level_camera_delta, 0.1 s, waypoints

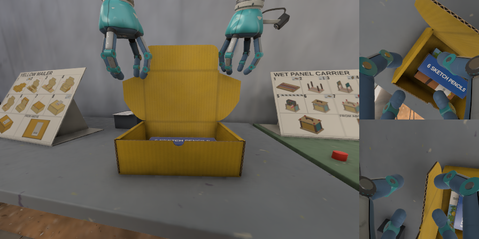R 162 -73 371, 1 94 33, -73 23 -64, 50, tips 0 -32 123, 31 0 123, 0 32 123, -32 0 123. L -123 -50 306, -1 98 20, 17 -20 97, 56, tips 0 36 123, 34 0 124, 0 -33 123, -34 0 123. Base. Head 0 12. Camera 163, 0 21 98, 100 0 0

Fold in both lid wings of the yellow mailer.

R500501500500500500499t500500500i500500500m500499500r500500500 L470480551511555512485t500493498i488500497m500511497r512500497 B500500500 E501501
